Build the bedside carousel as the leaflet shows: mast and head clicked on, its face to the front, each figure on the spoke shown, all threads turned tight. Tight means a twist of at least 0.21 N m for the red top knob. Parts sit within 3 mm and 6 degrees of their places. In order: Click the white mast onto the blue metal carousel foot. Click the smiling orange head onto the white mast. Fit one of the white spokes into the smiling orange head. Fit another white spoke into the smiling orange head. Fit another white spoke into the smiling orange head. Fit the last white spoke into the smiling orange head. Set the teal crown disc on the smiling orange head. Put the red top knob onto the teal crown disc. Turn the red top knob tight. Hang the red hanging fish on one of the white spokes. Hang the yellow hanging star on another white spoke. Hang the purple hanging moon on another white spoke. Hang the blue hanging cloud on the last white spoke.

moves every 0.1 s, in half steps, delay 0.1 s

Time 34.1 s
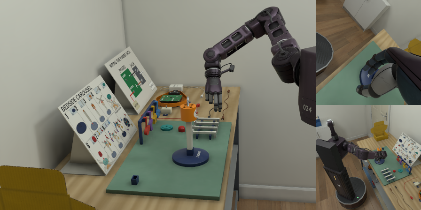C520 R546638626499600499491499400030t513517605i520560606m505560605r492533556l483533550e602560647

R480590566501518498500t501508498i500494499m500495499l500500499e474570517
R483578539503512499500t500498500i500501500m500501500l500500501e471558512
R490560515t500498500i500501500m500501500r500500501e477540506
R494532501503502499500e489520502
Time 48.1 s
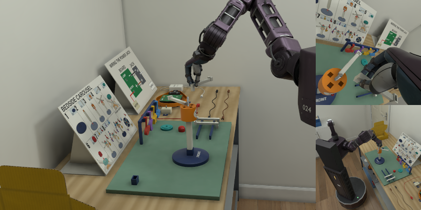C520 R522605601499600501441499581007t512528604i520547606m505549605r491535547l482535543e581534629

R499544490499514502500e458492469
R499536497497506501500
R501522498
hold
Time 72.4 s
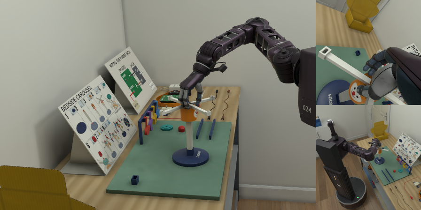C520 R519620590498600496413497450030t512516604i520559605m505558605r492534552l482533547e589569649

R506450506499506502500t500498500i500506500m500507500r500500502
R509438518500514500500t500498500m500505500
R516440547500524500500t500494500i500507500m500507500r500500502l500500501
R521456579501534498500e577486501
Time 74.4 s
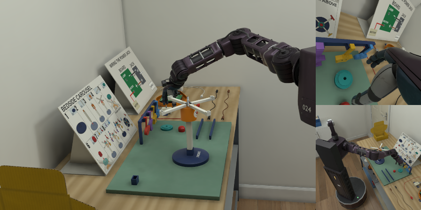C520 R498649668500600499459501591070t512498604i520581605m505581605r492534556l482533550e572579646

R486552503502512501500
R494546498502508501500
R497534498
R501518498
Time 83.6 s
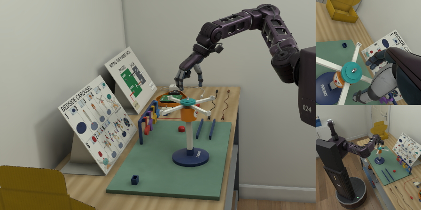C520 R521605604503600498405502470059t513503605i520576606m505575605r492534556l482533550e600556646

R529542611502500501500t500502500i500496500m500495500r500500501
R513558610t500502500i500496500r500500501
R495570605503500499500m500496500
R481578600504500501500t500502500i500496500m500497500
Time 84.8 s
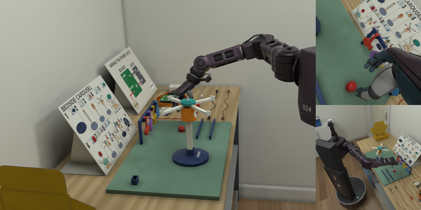C520 R513650659500600498405500470043t513511605i520567605m505567605r492533556l483533550e596587651

R492544502
hold
hold
R499498497
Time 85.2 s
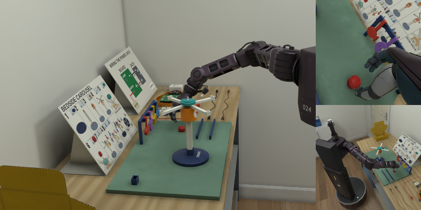C520 R511661661500600500405500470043t513511605i520567605m505567605r492534556l483533550e591592651

hold
R498502496
R501516496
R501532496
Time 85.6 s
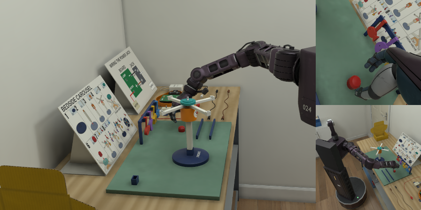C520 R511661661500600500405500470043t513511605i520567605m505567605r492534556l483533550e591592650

R499538497
R498536499t500505499i500495500m500495500
R501532498
R502526497t500505500i500495500m500495500
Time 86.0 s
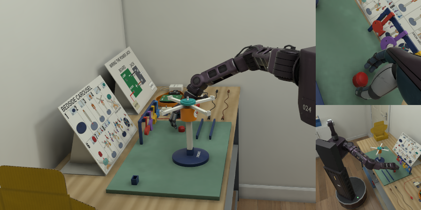C520 R511669661500600500405500470038t513514604i520565605m505565605r492534556l483533550e589596650

R499516497t500504500i500495500m500495500
R499504497i500495500m500495500
Rt500504500i500495500m500495500
Rt500504500i500495500m500495500
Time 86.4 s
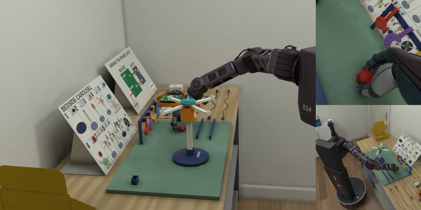C520 R511672661500600500405500470028t513518604i520558605m505558605r492534556l483533550e588598649

Rt500504500i500495500m500495500
Rt500501500i500499500m500499500
Rt500507498i499498499m500498498r500500499
Rt501513497i499496499m500495498r500500497l500500498
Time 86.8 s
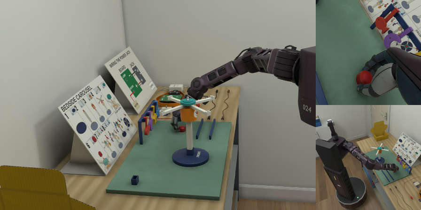C520 R511672661500600500405500470024t513519605i520556606m505556606r492534555l483533550e588598649

Rt501516496i499493498m500493497
R499488497t501514497l500500498
R499470497t501514496i499492497m500492497r500500498l500500498
R501448491i499492498r500500498
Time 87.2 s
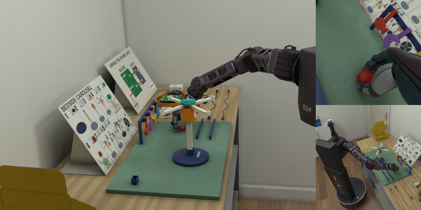C520 R511671661500600500405500470022t513521604i520556605m505556605r492534553l482533547e588598649

R503430485r500500498l500500498
R505412472
R505396457i499493498r500500498l500501498
R506386441
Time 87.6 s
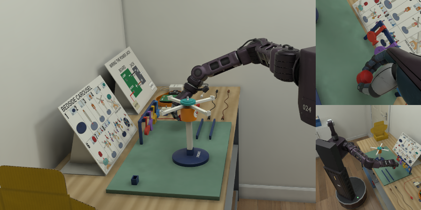C520 R511655657500600500405500470022t513521604i520555605m506556605r492534550l482533545e592590651

R505388431
R507392425498498499500t501515496r500501498l500501499
R506394420498494499500
R508398413498486499500
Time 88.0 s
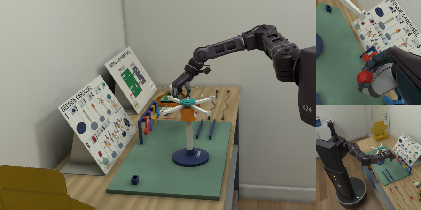C520 R513632643500600500405500469022t513521604i520555605m506556605r492534548l482535544e599577651

R508402409498480499500e499484497
R509406405498474499500r499501499l500500499
R508410402498470499500
R510418396498468499500
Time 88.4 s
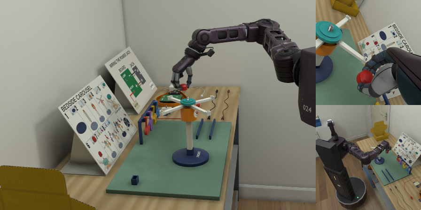C520 R514612625500600501411500455022t513521604i520555605m506556605r491535547l482535543e599571650

R509428390498470499500
R509448393499474497500
R509476405499478497500
R505510428498484499500
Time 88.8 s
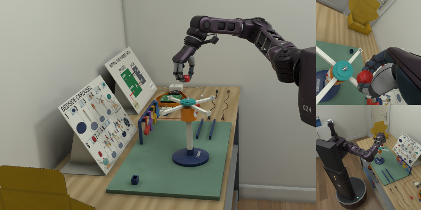C520 R516599603501600501421502438022t513521604i520555605m506556605r491535547l481535542e591570649

R505538453497488501500
R503548473498492499500
R502542489
R501528496
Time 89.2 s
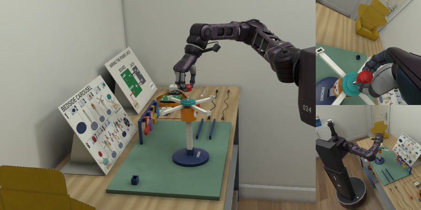C520 R516606595502600500426502433022t513521604i520555605m506556605r491535547l481535542e586571649

R501514498
hold
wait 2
R499500497499500502500
R499504497
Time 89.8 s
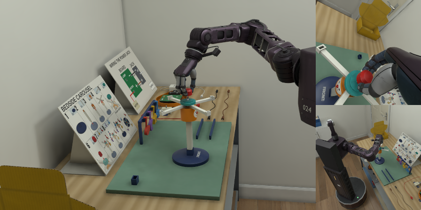C520 R517609595502600500426502433022t513521604i520555605m506556605r491535547l481535542e586571649

R501508498497500501500
R500510500
R500510500
R499510497
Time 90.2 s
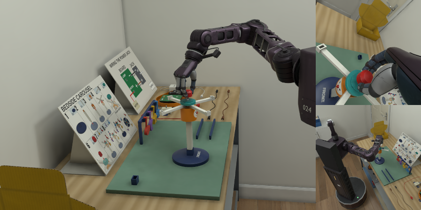C520 R517611595501600499426500432022t513521604i520555605m506556605r491535547l481535542e587571649

R501510496
R499510497
R501508498
hold
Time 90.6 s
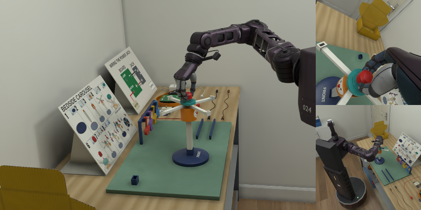C520 R516613595501600499426500432022t513521604i520555605m506556605r491535547l481535542e587571649

hold
hold
R499500497500524500500
R501500498500552500500e511484498
